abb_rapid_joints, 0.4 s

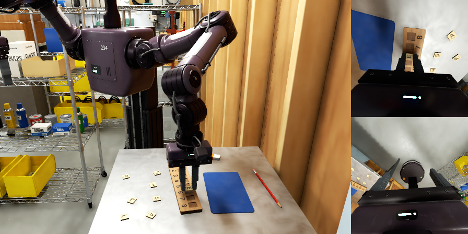R joints 141 -10 -133 62 -74 68 152, 531 15 1190, 0 0 -100, 0 -100 0, 110. L joints 2 111 -24 94 -66 19 138, 354 575 934, 0 0 -100, 70 -71 0, 19. Torso joints 721. Camera 853 889 1361, -76 -54 -36, -58 82 -1
T_ROB_R: MoveAbsJ [141.3,-10.4,-133.0,61.9,-73.6,67.7,151.6], vmax, fine, tool0;
T_ROB_R: g_MoveTo 110.0;
T_ROB_L: MoveAbsJ [1.9,110.5,-24.5,94.4,-66.0,18.7,138.3], vmax, fine, tool0;
T_ROB_L: g_MoveTo 19.2;
Set_torso [720.7];

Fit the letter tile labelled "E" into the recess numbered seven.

T_ROB_R: MoveAbsJ [141.3,-10.2,-132.7,62.2,-73.7,67.5,151.7], vmax, fine, tool0;
T_ROB_L: MoveAbsJ [-7.9,108.5,-14.8,87.9,-67.3,18.9,135.2], vmax, fine, tool0;
T_ROB_L: g_MoveTo 15.3;
